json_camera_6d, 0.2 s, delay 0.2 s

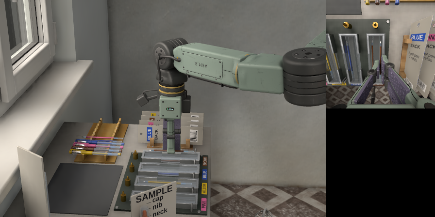R 21 96 1305, 0 92 39, 9 -39 92, 3. Base. Camera 633, 0 -92 -39
{"arm": {"position": [0.021, 0.096, 1.305], "rotation": [-0.996, -0.033, 0.086, 0.092, -0.385, 0.918], "gripper": 0.003}, "base": [0.000, 0.000, 0.000]}

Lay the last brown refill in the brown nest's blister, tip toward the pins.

{"arm": {"position": [0.021, 0.093, 1.304], "rotation": [-0.996, -0.033, 0.086, 0.092, -0.386, 0.918], "gripper": 0.018}, "base": [0.000, 0.000, 0.000]}
